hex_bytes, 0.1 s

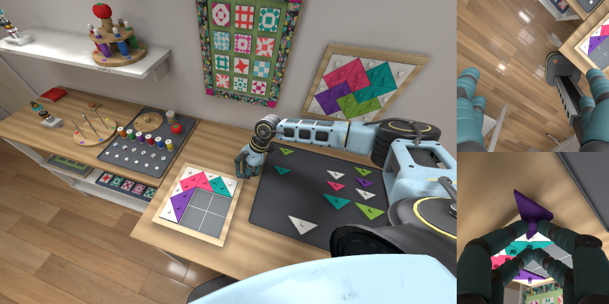R 56 604 368, -30 94 -16, 47 0 -88, 7, tips 19 -12 131, 19 11 131, -19 6 130, -19 -5 130. L -515 133 174, 0 100 0, 93 0 36, 112, tips 19 66 131, 19 -66 131, -19 -66 131, -19 66 131. Base. Head -21 52. Camera 686, 0 79 61, 100 0 0

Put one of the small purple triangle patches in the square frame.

6EA7C386A7AE812745FFF800800800800800800800800800800800800800800800800800800000800800800800800800800800800800800800800800800800800
